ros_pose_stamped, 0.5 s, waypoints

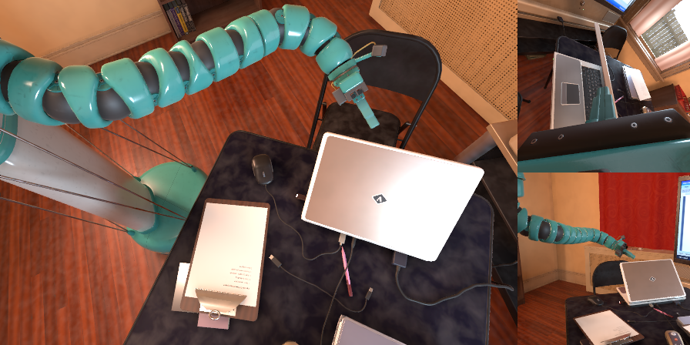R 793 -437 955, 15 -87 -47, -46 -48 75, 0. Camera 451 -685 1483, 7 43 -90, 91 -39 -12
pose: {position: {x: 0.7926, y: -0.4368, z: 0.9548}, orientation: {x: 0.840, y: -0.168, z: 0.183, w: 0.482}}
gripper: {position: 0.0000}

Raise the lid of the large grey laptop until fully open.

pose: {position: {x: 0.7923, y: -0.4360, z: 0.9326}, orientation: {x: 0.840, y: -0.167, z: 0.183, w: 0.482}}
